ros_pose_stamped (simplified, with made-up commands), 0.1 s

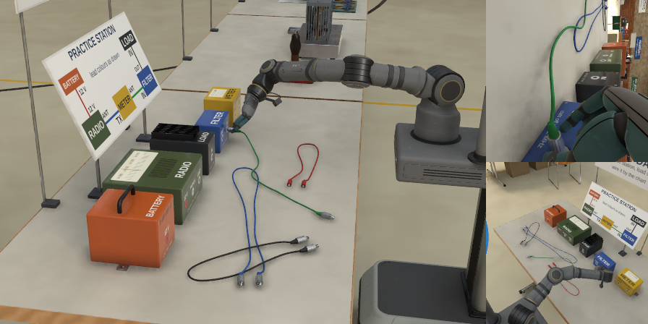R 676 29 46, 61 3 -79, -5 100 0, 17, tips 13 18 104, 13 58 105, 5 38 61. Base. Camera 298 1995 821, 16 -90 -41, -98 -18 1
pose: {position: {x: 0.6759, y: 0.0295, z: 0.0458}, orientation: {x: -0.026, y: 0.945, z: 0.008, w: 0.325}}
gripper: {position: 0.0170}
thumb: {thumb_x: 0.0127, thumb_y: 0.0183, thumb_z: 0.1044}
index: {index_x: 0.0130, index_y: 0.0580, index_z: 0.1053}
middle: {middle_x: 0.0054, middle_y: 0.0378, middle_z: 0.0608}
base: {forward: 0.0000, left: 0.0000, turn_left: 0.000}

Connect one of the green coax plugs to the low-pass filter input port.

pose: {position: {x: 0.6646, y: 0.0301, z: 0.0413}, orientation: {x: -0.027, y: 0.945, z: 0.008, w: 0.325}}
gripper: {position: 0.0141}
thumb: {thumb_x: 0.0129, thumb_y: 0.0207, thumb_z: 0.1044}
index: {index_x: 0.0132, index_y: 0.0582, index_z: 0.1054}
middle: {middle_x: 0.0054, middle_y: 0.0368, middle_z: 0.0618}
base: {forward: -0.0001, left: -0.0001, turn_left: 0.000}
